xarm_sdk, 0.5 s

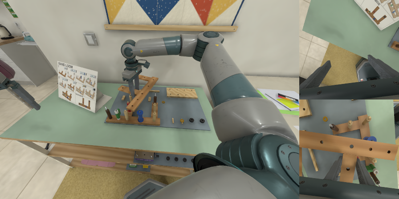R 612 -191 175, 0 0 -100, -61 79 0, 45. L 632 336 251, 0 0 -100, 0 -100 0, 128. Base. Head -28 43. Camera 127 -38 584, 64 -34 -69, -47 -88 0
right.set_servo_cartesian([611.8, -191.1, 175.1, 179.9, 0.0, -142.7])
right.set_gripper_position(297)
left.set_servo_cartesian([631.8, 336.1, 251.4, 180.0, 0.1, 0.1])
left.set_gripper_position(850)
base.move(0.0, 0.0, 0.0)
head.move(-28.0, 43.3)

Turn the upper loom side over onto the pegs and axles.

right.set_servo_cartesian([601.0, -152.8, 175.4, 180.1, 0.3, -188.4])
right.set_gripper_position(230)
left.set_servo_cartesian([631.8, 335.9, 251.6, 180.0, 0.1, 0.1])
